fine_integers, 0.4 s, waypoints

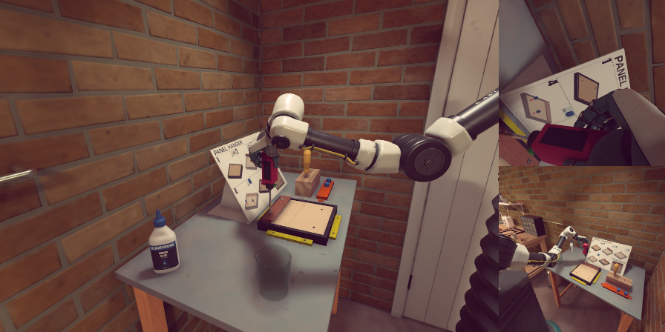R 612 -350 223, -23 -53 -82, 94 -35 -4, 35, tips 16 20 124, 22 71 126, 4 70 125, -12 69 122, -27 68 109. Base. Camera 578 384 448, 12 -95 -30, -99 -12 -4
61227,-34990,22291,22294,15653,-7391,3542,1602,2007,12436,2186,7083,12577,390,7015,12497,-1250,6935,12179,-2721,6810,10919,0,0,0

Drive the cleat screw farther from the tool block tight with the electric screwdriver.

61193,-34907,21815,22303,15695,-7431,2057,1468,6418,10636,2061,4624,11785,434,5719,12012,-1205,6373,12044,-2677,6513,10854,-19,-7,-2
